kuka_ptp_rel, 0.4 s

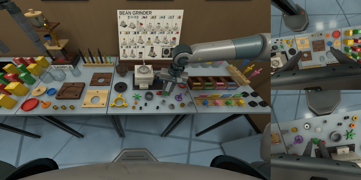R joints 101 44 -108 125 -90 77 -83, 488 -196 53, 0 0 -100, 29 96 0, 24. L joints 130 64 -99 107 -64 111 -134, 478 406 352, 0 0 -100, 0 100 0, 128. Torso joints 675. Base. Camera 129 -1 544, 61 -1 -79, -1 -100 0

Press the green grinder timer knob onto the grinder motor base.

R: PTP_REL {A1 -0.91, A2 -11.77, A3 3.19, A4 -12.04, A5 3.34, A6 1.09, A7 -11.54}
R: GRIP(13.0)
L: PTP_REL {A1 0.05, A2 0.08, A3 0.02, A4 0.20, A5 0.04, A6 -0.01, A7 0.12}
